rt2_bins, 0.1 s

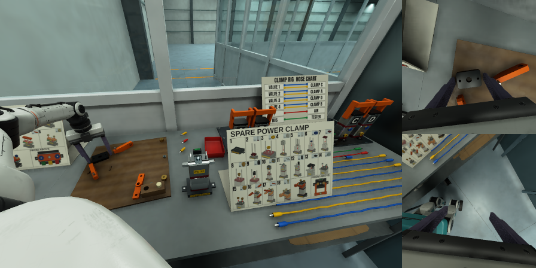R 260 -310 327, 0 0 -100, 0 -100 0, 128. L 256 773 26, 0 0 -100, 94 -35 0, 85. Base. Head 36 36. Camera 141 52 540, 65 48 -59, 59 -81 0

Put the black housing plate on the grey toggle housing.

0 128 128 128 128 128 128 0 128 128 128 128 128 128 86 128 128 128 128 128
